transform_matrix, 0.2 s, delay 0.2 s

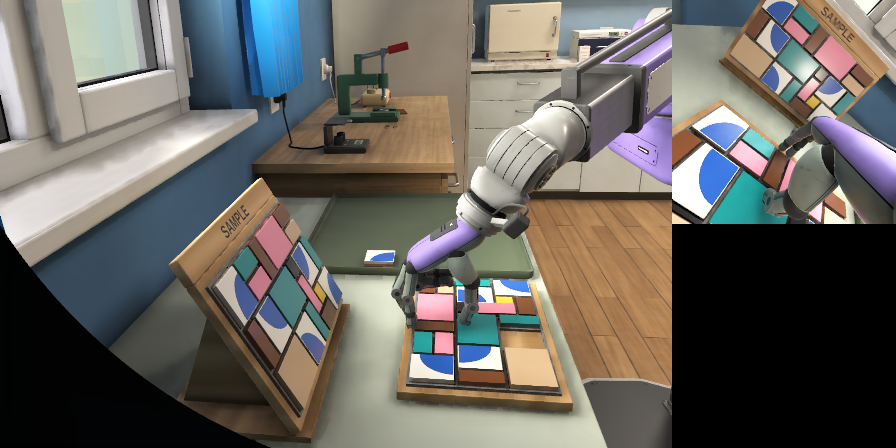R 531 461 819, -7 1 -100, 99 -9 -7, 54, tips 15 13 122, 23 82 123, 6 82 123, -9 31 78, -18 32 70. Base. Camera 591 1180 1205, 9 -94 -33, -100 -8 -4
matrix: 0.090 0.994 -0.069 0.531 0.996 -0.089 0.008 0.461 0.002 -0.069 -0.998 0.819; gripper: 0.054; thumb: 0.015 0.013 0.122; index: 0.023 0.082 0.123; middle: 0.006 0.082 0.123; ring: -0.009 0.031 0.078; little: -0.018 0.032 0.070
base: 0.000 0.000 0.000

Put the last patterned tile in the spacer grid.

matrix: 0.090 0.994 -0.068 0.538 0.996 -0.089 0.010 0.440 0.004 -0.069 -0.998 0.848; gripper: 0.056; thumb: 0.015 0.012 0.122; index: 0.023 0.084 0.123; middle: 0.006 0.084 0.123
